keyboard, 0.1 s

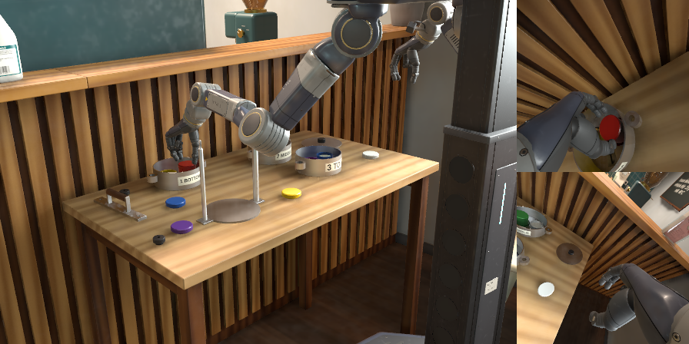R 465 323 1751, 0 100 0, -56 0 83, 53, tips 15 13 124, 24 81 125, 6 81 125, -10 40 66, -22 39 59. L -229 510 1543, -1 100 0, 77 0 -63, 52, tips 15 -13 124, 24 -80 125, 7 -80 126, -10 -41 65, -21 -39 59. Base. Camera 579, -1 34 94, 100 2 0

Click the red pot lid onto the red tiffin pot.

R> x1 L> x23 middle 0 1 0
